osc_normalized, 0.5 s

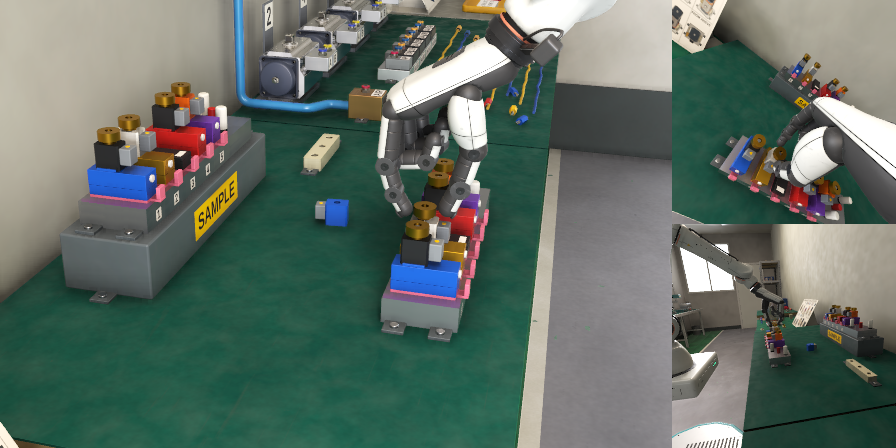R 501 223 121, -1 1 -100, 100 2 0, 14, tips 16 42 177, 28 91 179, 9 63 100, -14 58 88, -31 57 79. Base. Camera 350 1157 517, 24 -88 -41, -96 -27 2

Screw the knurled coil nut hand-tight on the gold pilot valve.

[0.000, 0.000, -0.003, 0.000, 0.000, 0.000, 1.00, 0.019, 0.113, -0.012, -0.005, -0.114, -0.021, 0.000, 0.000, 0.000, 0.000, 0.000, 0.000, 0.000, 0.000, 0.000, 0.000, 0.000, 0.000]
